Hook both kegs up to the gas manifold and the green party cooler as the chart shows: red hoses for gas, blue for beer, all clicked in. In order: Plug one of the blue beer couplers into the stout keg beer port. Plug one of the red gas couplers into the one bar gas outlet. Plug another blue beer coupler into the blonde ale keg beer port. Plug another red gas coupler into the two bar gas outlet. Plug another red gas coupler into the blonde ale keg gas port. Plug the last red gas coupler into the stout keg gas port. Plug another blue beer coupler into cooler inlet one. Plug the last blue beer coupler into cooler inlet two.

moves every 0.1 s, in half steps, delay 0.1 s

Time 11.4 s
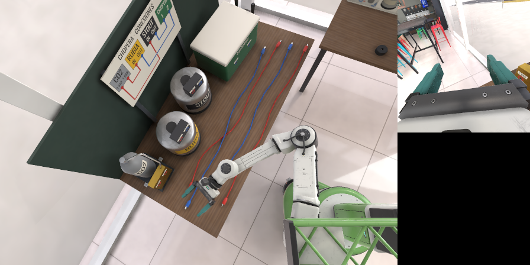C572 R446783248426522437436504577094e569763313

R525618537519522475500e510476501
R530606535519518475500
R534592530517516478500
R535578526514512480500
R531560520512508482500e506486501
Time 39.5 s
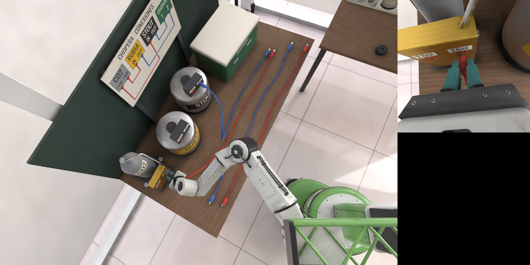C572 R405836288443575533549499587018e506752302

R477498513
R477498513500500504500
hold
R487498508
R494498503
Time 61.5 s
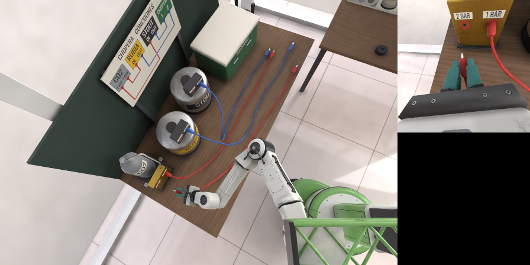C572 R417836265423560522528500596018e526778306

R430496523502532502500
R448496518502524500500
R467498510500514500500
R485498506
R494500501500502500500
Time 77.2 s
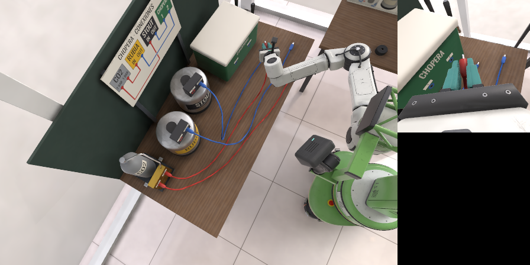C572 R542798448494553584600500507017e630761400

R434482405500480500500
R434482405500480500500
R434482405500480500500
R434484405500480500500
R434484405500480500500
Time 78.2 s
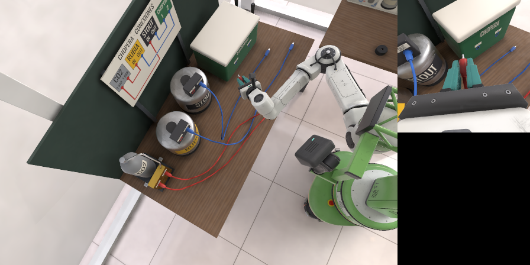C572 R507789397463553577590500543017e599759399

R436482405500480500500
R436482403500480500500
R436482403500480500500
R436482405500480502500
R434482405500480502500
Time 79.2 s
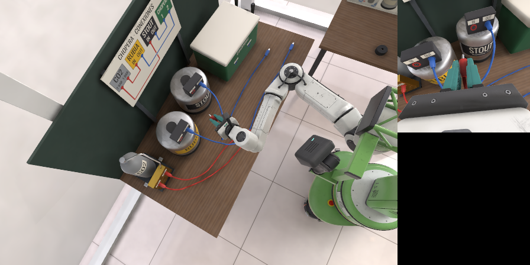C572 R472781345438553558569500573017e559754379

R422532423500480500500
R421544431500482502500
R425552445500484502500
R434554458498486500500
R452544474498490500500
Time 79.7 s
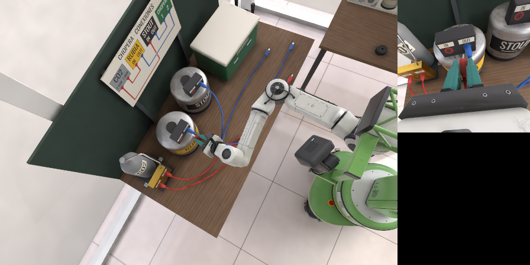C572 R451790325430553548556500583017e545758364

R472528485
R487514495
hold
hold
hold
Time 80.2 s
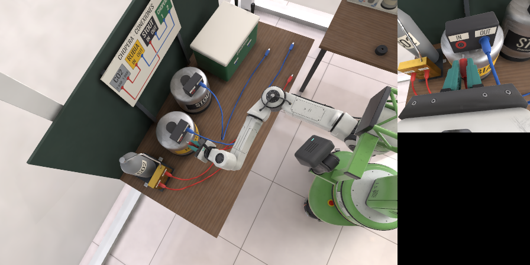C572 R444797321428553544552500585017e542761359

hold
hold
hold
R500500502
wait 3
R492498501
R482500502502500500500
R479500507
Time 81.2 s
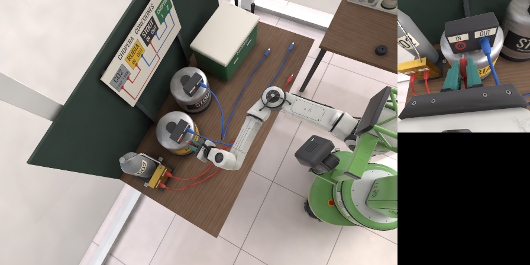C572 R443797322428553544553500585017e542761359

R481500508
R483498510
R485498510
R485498510
R485498510e498492496
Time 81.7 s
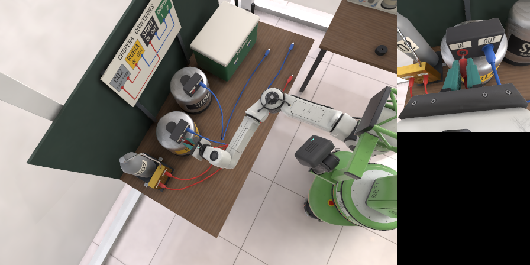C572 R438797324428553545552500585017e541761357

R483498510
R483500512
R481498512
R481498512500500502500
R481498512
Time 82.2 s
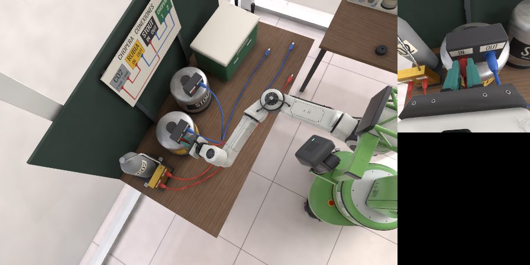C572 R434797326428553545553499585017e540760356

R483498510
hold
R487498508
R496498502
R504498500
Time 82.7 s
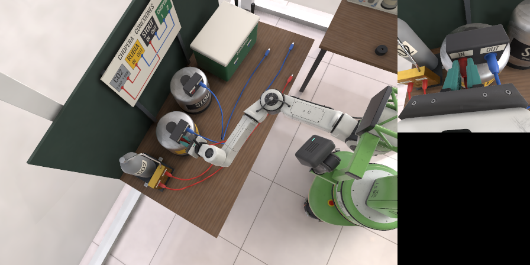C572 R433797327428553545553499585017e540760355

R504498498
R504498498
hold
hold
R504498498500502500521
hold
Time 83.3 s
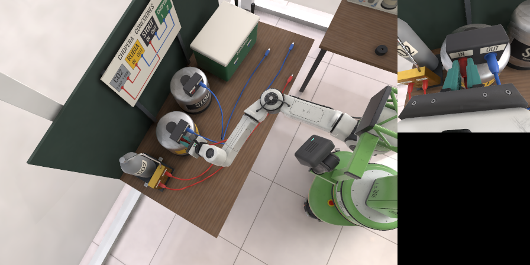C572 R433797327428552545552500585017e540760356

R504498498500500500500
hold
hold
hold
hold
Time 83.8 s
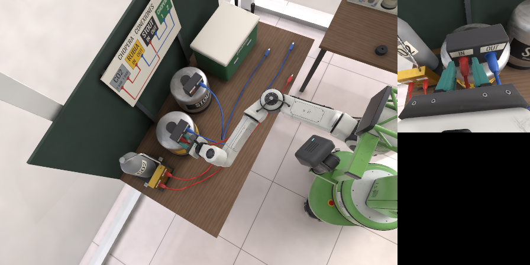C572 R434797326428552545553500585038e540760356

hold
R504494498
R511486493
R527468487
R542450479500502500500
R561454491500508500500
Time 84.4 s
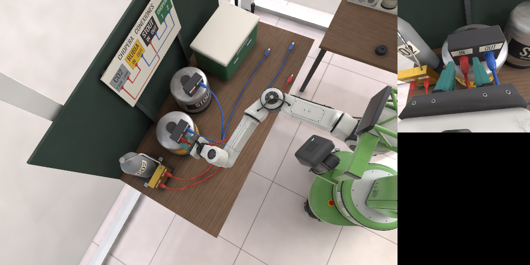C572 R437794325428552545553500585038e541759357

R581480518500518498500e522488534
R592508547500526498500
R592526561500530498500
R589538568498532498500
R589540570498534498500
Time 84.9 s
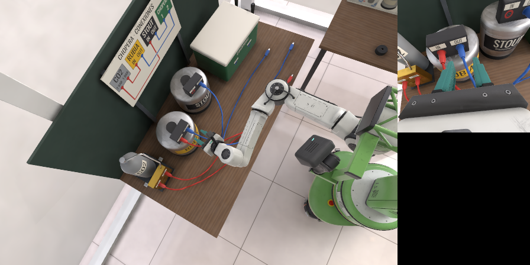C572 R455790330435553554564500577038e547759366

R589540570500534498500
R591540569500532498500e543526537
R591540569500532498500e541498539
R591540567500532498500e537470540
R591538567500532498500e533454536
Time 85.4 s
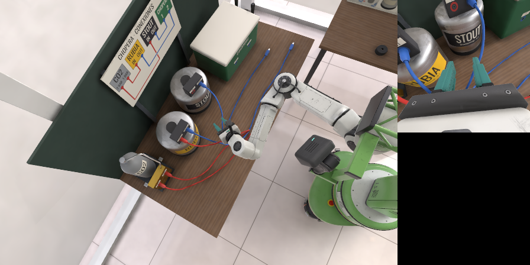C572 R481801350455554571585500553038e558765376

R591538567498534498500e532446534
R591540567498534498500e530446529
R591540567498532498500e531446526
R593538567498532498500
R593538565498532498500
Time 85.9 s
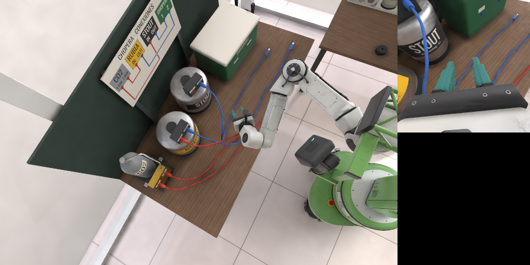C572 R502810366475555580596500529038e567751385

R590540564498532498500
R590538564500532500500
R590538564500532500500
R590536564498532500500
R590536562498532500500
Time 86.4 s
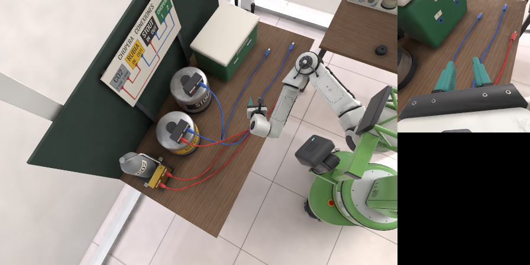C572 R529822386502556583600500498038e583756394

R590538562498532498500
R588538562500530500500e501406506
R590538562500530500500
R588530562500532500500
R592540561496532500500
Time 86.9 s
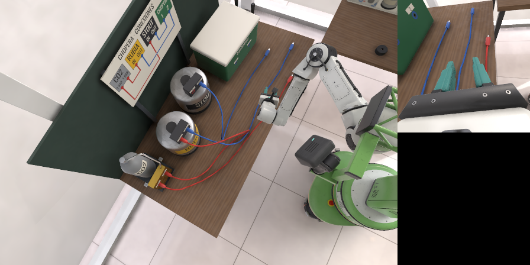C572 R553832403525556579595500470038e593747398

R584534558498530500500
R579532553498528500500
R563526541498522500500e551520506
R544516527500514500500e539516503
R522508515500508500500
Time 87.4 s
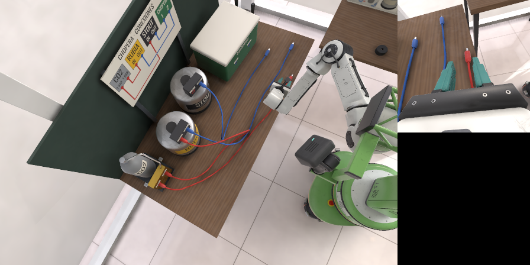C572 R573841416543558569585500447038e610752401

R509502507
hold
hold
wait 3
R500498498
hold
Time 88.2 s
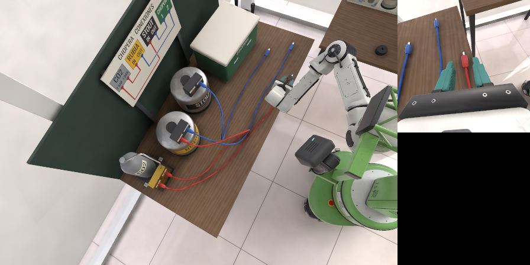C572 R577842419547558566582499443038e613754401

hold
hold
R505508505
R510518515
R520532528500500502500
R524542535
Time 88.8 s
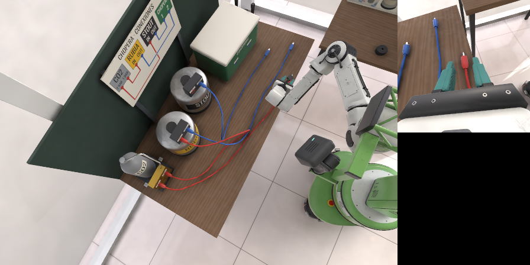C572 R579845421547558566582500443038e613755401

R522546532
R515544524e514536496
R510536515e520538496
R507524507e518532496
R502512502500498500500e510518497
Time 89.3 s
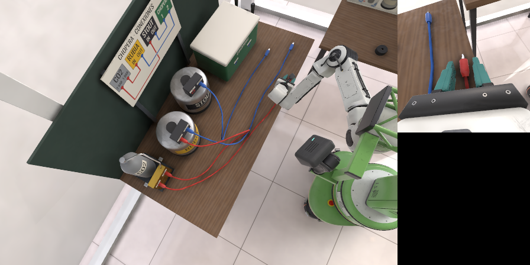C572 R583856428547559566582500443038e617763401

hold
hold
R500502500500500500462
hold
hold
hold
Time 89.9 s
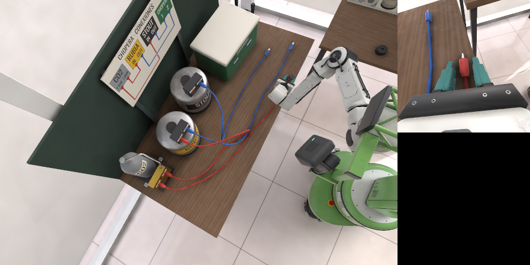C572 R583857428546558567582500443035e618765400

hold
hold
hold
hold
R500490498
R499472494
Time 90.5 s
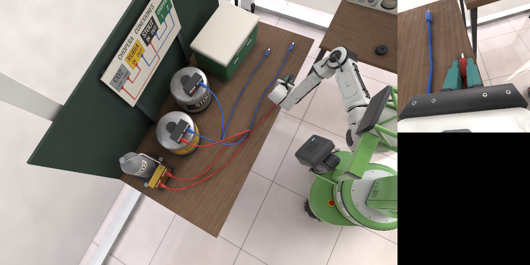C572 R583857428546558567582500443017e618765400

R495442491
R490416487500498500500
R486398486500490500500
R486392488500480500500e523412503
R485392490500472500500e526400499
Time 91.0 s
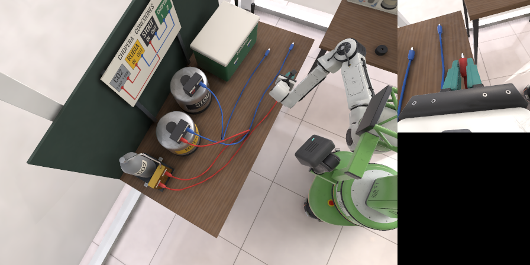C572 R581837425542559569585500448017e622753402

R483394490500466500500
R476400487500462500500
R464406484500460500500
R445420479500460500500e523458487
R428434472500462500500e505478493
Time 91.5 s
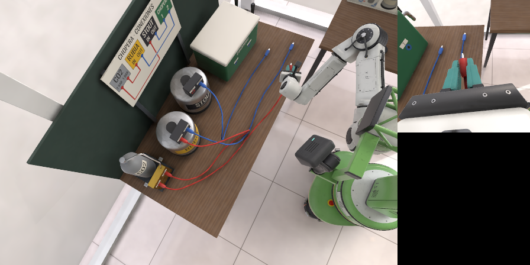C572 R573810421517559579598500479017e629728399

R411452465502464500500
R396464460502466500500
R392476457500468500500
R390480457500470500500e440516505
R390482457500470500500e442530505
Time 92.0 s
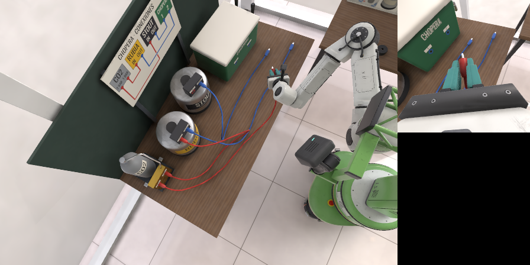C572 R548799411491558581599500511017e621724399

R390482457500470500500
R392480457500468502500
R392482455500468502500
R392482455500470500500
R390480455500470500500
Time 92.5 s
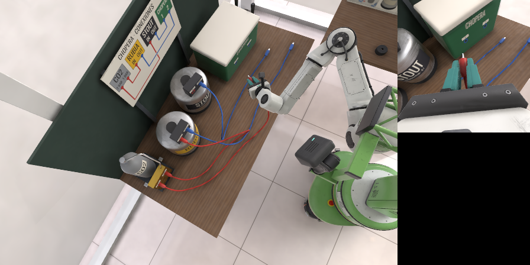C572 R518795399469558575592500538017e604727398

R392480455500470500500
R392482455500468502500e443496483
R390488457498470502500e443498481
R389494463498470500500
R387504469500472500500
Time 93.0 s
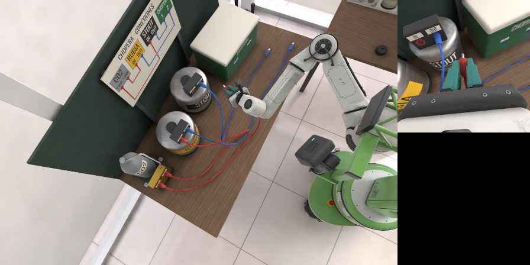C572 R488791387450558564578500562017e587727393

R388514477500476502500
R398524486500480502500
R411528495500482500500
R436524500500488500500
R462516501500494502500
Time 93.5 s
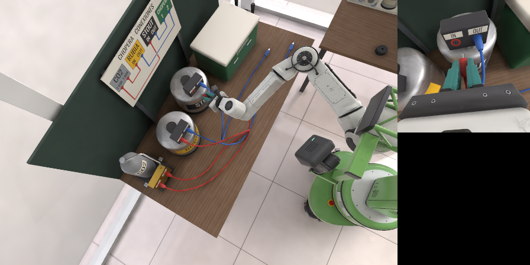C572 R461796383438558553565500576017e572734387

R484508502
hold
hold
hold
hold
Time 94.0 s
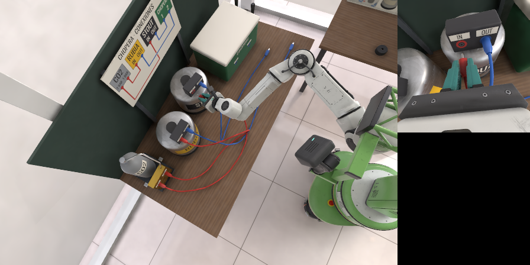C572 R458797383437558552564500577017e569737386

hold
R502500502
hold
hold
hold
R493500505
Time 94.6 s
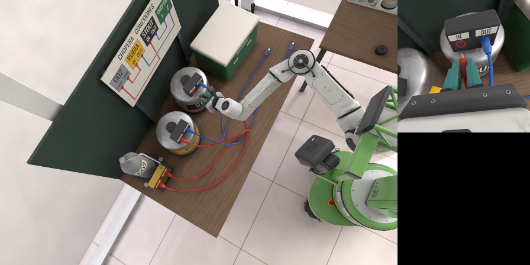C572 R458797383437558552564500577017e569737386

R485500508498500498500
R483500510
R485500512500500500500
R487500512e493498495
R487500512
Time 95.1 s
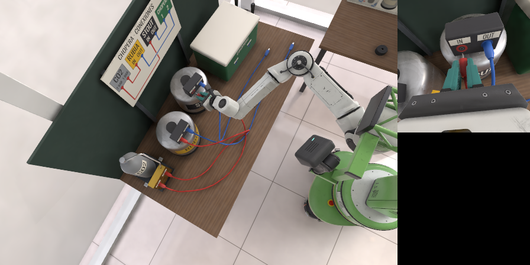C572 R455798385437559552564500577017e567738385

R487498512
R485498512
R485498512
R486498514
R482500514
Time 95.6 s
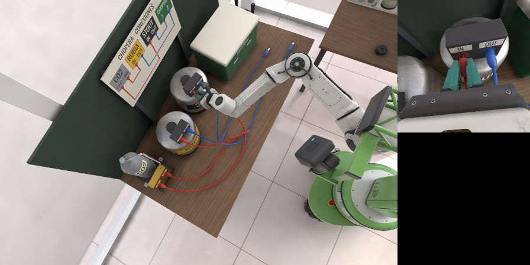C572 R451797388437558552564500577017e565738384

R482500514
R484500516
R487500512
R487500512
hold
